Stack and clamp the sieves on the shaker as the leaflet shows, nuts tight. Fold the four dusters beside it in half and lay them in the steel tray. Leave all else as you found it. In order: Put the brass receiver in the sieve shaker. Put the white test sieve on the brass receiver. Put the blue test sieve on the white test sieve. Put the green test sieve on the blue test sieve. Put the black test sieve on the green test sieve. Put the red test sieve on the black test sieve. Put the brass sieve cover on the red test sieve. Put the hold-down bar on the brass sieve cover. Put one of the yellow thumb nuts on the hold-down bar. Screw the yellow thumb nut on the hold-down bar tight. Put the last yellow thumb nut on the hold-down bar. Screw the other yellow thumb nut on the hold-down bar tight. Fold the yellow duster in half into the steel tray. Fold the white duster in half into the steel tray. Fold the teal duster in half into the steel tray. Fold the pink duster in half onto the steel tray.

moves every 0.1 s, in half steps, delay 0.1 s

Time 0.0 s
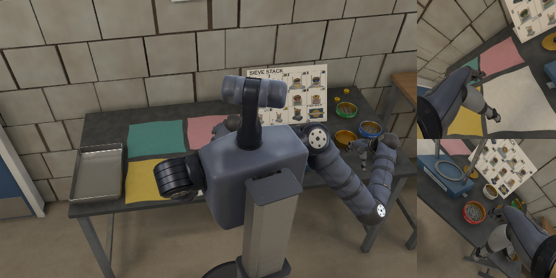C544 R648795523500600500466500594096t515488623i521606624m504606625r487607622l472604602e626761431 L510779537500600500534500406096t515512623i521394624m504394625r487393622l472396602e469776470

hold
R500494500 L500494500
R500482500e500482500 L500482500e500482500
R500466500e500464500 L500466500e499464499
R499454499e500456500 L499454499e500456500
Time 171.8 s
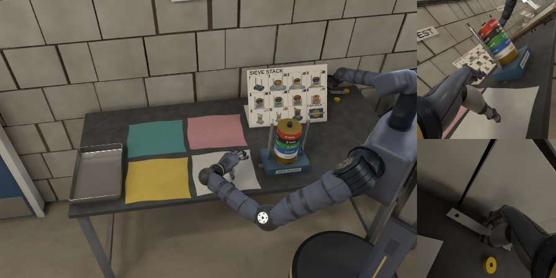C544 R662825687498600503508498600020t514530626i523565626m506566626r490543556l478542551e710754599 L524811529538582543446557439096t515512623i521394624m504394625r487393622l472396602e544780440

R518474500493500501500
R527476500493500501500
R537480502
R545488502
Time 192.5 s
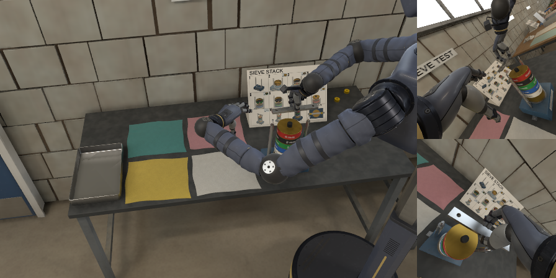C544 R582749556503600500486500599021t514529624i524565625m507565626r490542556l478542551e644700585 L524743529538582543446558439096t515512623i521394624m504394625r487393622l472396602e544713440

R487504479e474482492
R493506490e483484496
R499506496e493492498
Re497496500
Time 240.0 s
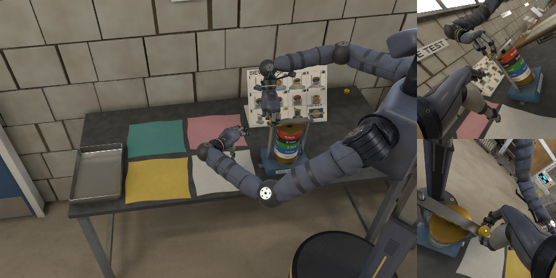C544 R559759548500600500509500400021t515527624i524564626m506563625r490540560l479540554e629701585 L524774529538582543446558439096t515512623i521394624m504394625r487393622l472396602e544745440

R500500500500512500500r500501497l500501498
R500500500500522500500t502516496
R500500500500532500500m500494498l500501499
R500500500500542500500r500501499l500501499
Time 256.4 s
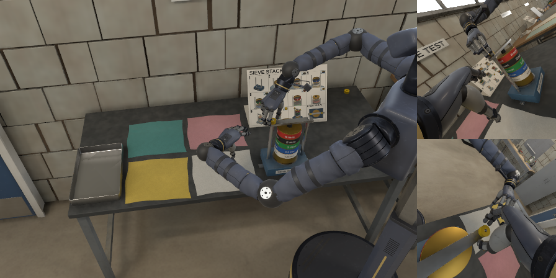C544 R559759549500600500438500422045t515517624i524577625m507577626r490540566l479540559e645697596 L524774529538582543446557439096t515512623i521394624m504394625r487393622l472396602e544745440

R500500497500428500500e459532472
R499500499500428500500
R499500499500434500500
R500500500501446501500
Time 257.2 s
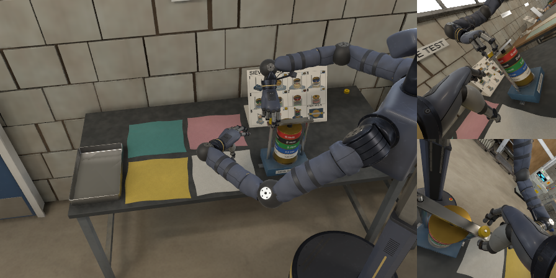C544 R559758548500600499509499400045t515517624i524577625m507577626r490540566l479540559e630702585 L524774529538582543446558439096t515512623i521394624m504394625r487393622l472396602e544745440

hold
hold
hold
Rt500505500i500495500m500494500
hold
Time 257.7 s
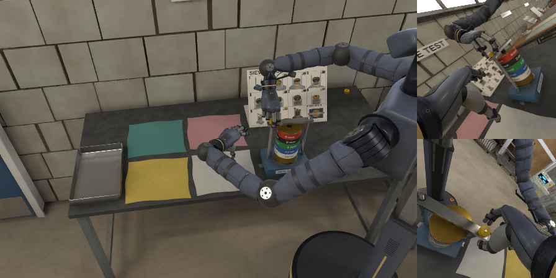C544 R559759548500600499509499400044t515518624i524576625m507576626r490540566l479540559e630702585 L524774529538582543446558439096t515512623i521394624m504394625r487393622l472396602e544745440

Ri500495500
Rt500504500i500495500m500494500
Rt500504500i500495500m500494500
Rt500504500i500495500m500494500
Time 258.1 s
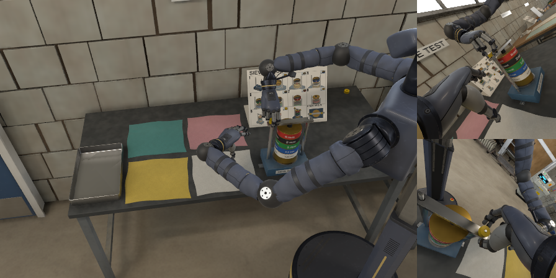C544 R559759548500600499509499400030t515523624i524569625m507568626r490540566l479540559e630702585 L524774529538582543446558439096t515512623i521394624m504394625r487393622l472396602e544745440

Rt500504500i500495500m500494500
Rt500504500i500495500m500494500
Rt500499500i500495500m500494500
Rt500501500i500499500m500498499
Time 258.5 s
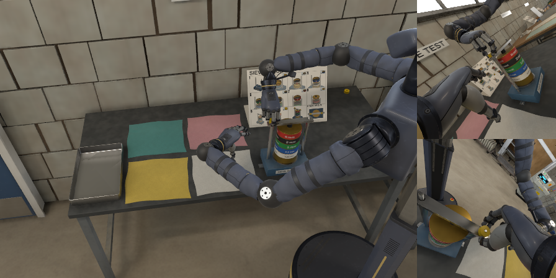C544 R559759548500600499509499400024t515525625i524564626m507564626r490540566l479540559e630702585 L524774529538582543446558439096t515512623i521394624m504394625r487393622l472396602e544745440

Rt501508498i499498499m499496498
Rt501516496i499496498m499494496r500500497l500500498
Rt502520494i499493497m499491496
Rt502518495l501500497
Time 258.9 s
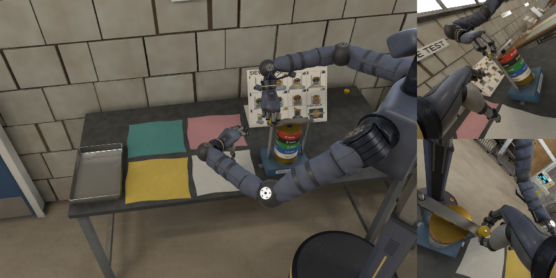C544 R559759548500600499509499400022t515527624i524564625m506563625r490540564l479540558e630702585 L524774529538582543446558439096t515512623i521394624m504394625r487393622l472396602e544745440

R501498499i499492498r500500497l501501498
Rl501501498
Rr500500497l500500498
Rr500500497l500500498
hold
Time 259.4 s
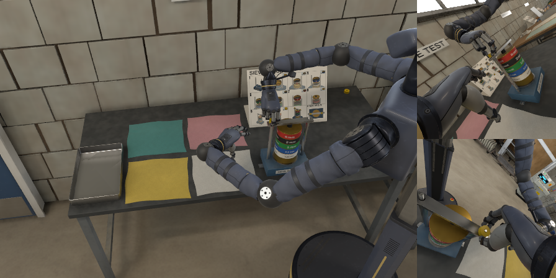C544 R559759548500600499509499400021t515527624i524563625m506563625r490540560l479540555e630702585 L524774529538582543446558439096t515512623i521394624m504394625r487393622l472396602e544745440

Rr500501497l500501498
hold
R501496499
Rr500501499l500501498
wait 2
R501498499500508500500r500501499
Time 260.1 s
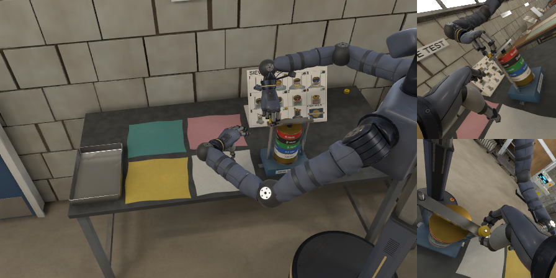C544 R559759548500600499509499400021t515527624i524563625m506563625r490541557l478542551e630702585 L524774529538582543446558439096t515512623i521394624m504394625r487393622l472396602e544745440

R501498499500520500500
R501496499500530500500
R501498499500538500500r499502499
R501498499500546500500e537492529
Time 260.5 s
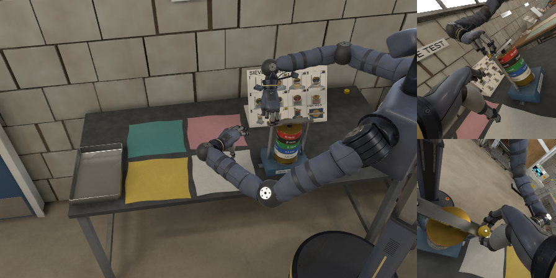C544 R559759548500600500492500400021t514527624i524563625m506563625r490542556l478542551e635703589 L524774529538582543446558439096t515512623i521394624m504394625r487393622l472396602e544745440

R501496499501550501500
R501498499501552501500
R501498499500554500500e536478525
R501496499499554501500
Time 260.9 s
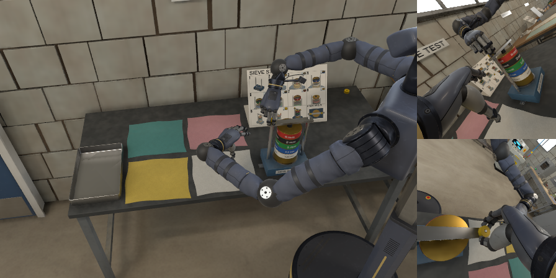C544 R559759548500600500455500411021t514527624i524563625m506563625r489543556l478542551e642699595 L524775529538582543446558439096t515512623i521394624m504394625r487393622l472396602e544744440

R500498500500554500500
R500498500500554500500e516452509 Le500502500
R500498500500554500500
R500498500500552500500
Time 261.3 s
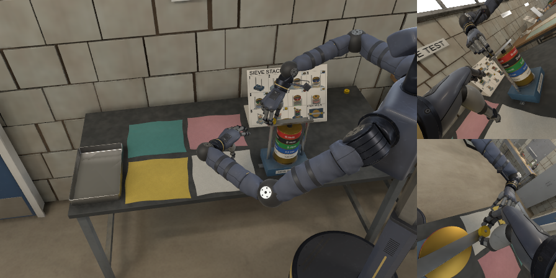C544 R559759548500600500423500436021t514527624i524563625m506563625r489543556l478542551e646690597 L524774529538582543446558439096t515512623i521394624m504394625r487393622l472396602e544744440

R501498499500552500500
R501498499500554500500
R501498499500554500500
R501498499500554500500
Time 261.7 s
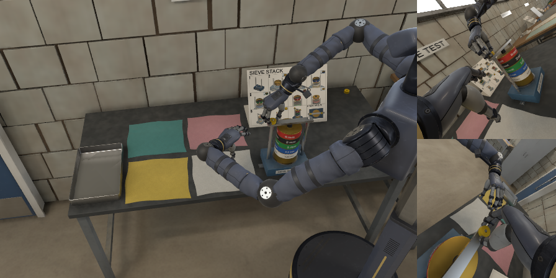C544 R559759549500600500404500471021t514527624i524563625m506563625r489543556l478542551e645681596 L524774529538582543446558439096t515512623i521394624m504394625r487393622l472396602e544744440

R501498499501554499500
R500498500500556500500e479508489
R500498500500556500500
R500498500500554500500
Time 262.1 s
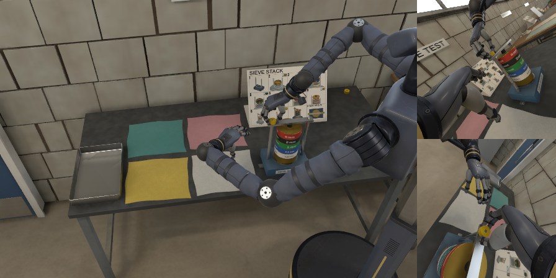C544 R559759549499600500401499512021t514527624i524563625m506563625r489543556l478542551e642682594 L524774529538582543446557439096t515512623i521394624m504394625r487393622l472396602e544744440

R500498500501554499500e467506478
R500498500501554499500
R500498500500554500500
R500498500500554500500e463502471
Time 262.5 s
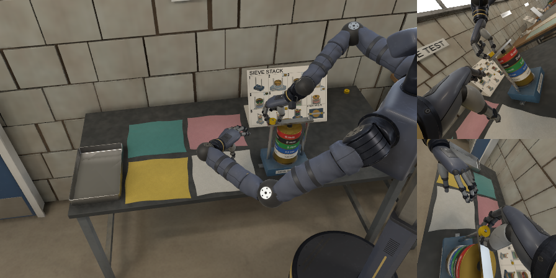C544 R559759549499600500413499550021t514527624i524563625m506563625r489543556l478542551e635684589 L524774529538582543446558439096t515512623i521394624m504394625r487393622l472396602e544745440

R500498500500554497500
R500498500500550497500
R500498500501542499500
R501498499500532500500
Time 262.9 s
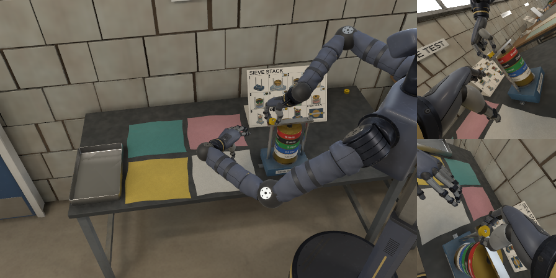C544 R559759549500600500436500576021t514527624i524563625m506563625r489543556l478542551e630685585 L524774529538582543446558439096t515512623i521394624m504394625r487393622l472396602e544745440

R501498501500524500500
R500498500501514499500
hold
hold
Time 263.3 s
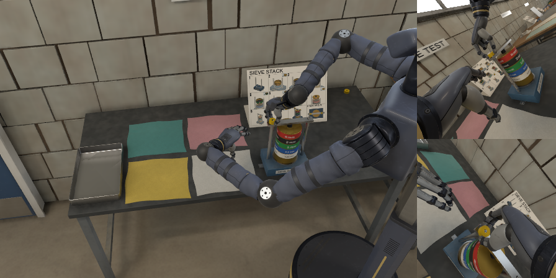C544 R559759549500600501451499587021t514527624i524563625m506563625r489543556l478542551e626686581 L524774529538582543446558439096t515512623i521394624m504394625r487393622l472396602e544745440

hold
Rt502509498i499496499m500496499
Rt499500500i500500501m500500501
Rt500498500i500502500m500502500
Rt500497500i500503500m500503500
Rt500497500i500504499m500504499
Rt501493500i500508500m500510500r500499502l500499501
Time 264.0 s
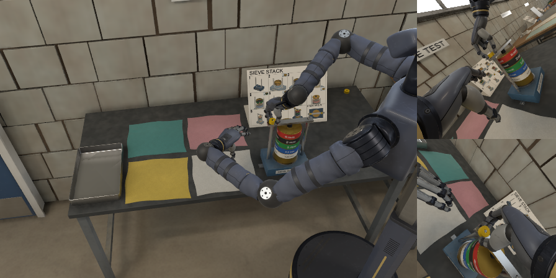C544 R559758549500600501451499587027t514524624i524566625m506565626r489543556l478542551e626686581 L524774529538582543446558439096t515512623i521394624m504394625r487393622l472396602e544745440

Rt501493500i500510500m500511499r501496504l501498505
Rr500499505l500499503
Rr500499503l501498506
Rm500501500r500500506
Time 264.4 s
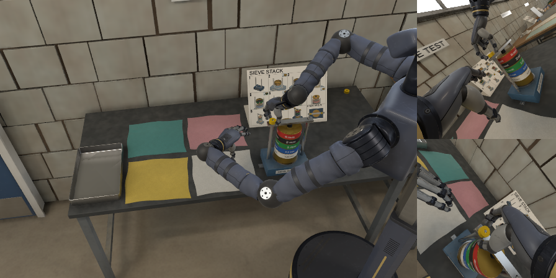C544 R559758549500600501451499587044t515517624i524576625m506576625r490541560l478541554e626686581 L524774529538582543446558439096t515512623i521394624m504394625r487393622l472396602e544745440

R501500499
R503500497r500499505
R502498496499494501500r500500502l500500502
R500498497499482501500e511488509
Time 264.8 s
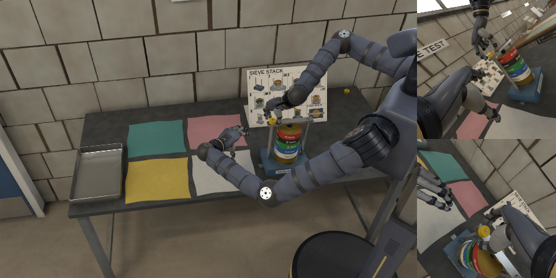C544 R559758548500600501450499587045t515516624i524576625m506577625r490540565l479539558e626686582 L524774529538582543446558439096t515512623i521394624m504394625r487393622l472396602e544745440

R501500501500468500500
R501500501500456500500
R501500501500446500500
R501498501500436500500e541492533
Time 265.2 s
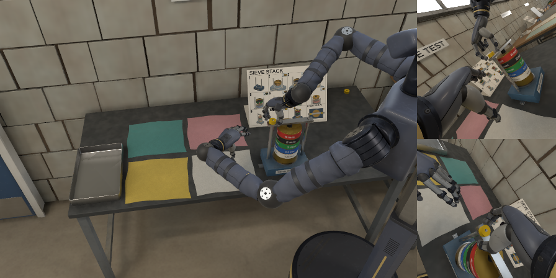C544 R559758548500600500428499570045t515516624i524576625m506577625r490540566l478539560e632684587 L524774529538582543446558439096t515512623i521394624m504394625r487393622l472396602e544745440

R500498500500432500500
R500500500500430500500e544490531
R503502500497430500500
R501498501497430500500
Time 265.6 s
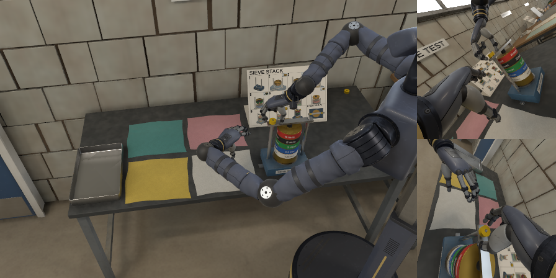C544 R559758548500600501403500525045t515516624i524576625m506577625r490540566l478539560e641682593 L524774529538582543446558439096t515512623i521394624m504394625r487393622l472396602e544744440

R501500501500432500500e523486511
R500500500499438501500e511474501
R500498500499444501500
R499498501500446500500
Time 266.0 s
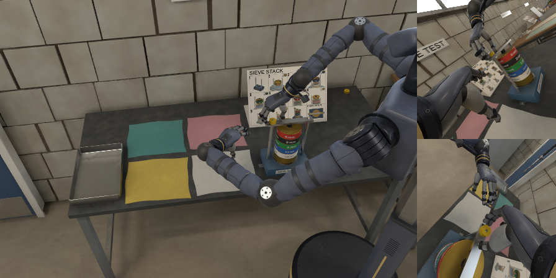C544 R560759548500600500402500481045t515516624i524576625m506577625r490540566l478539560e645679595 L524775529538582543446557439096t515512623i521394624m504394625r487393622l472396602e544745440

R499500501500448500500
R499500501500444500500e509580516
R501500501500436500500
R503502503500430500500
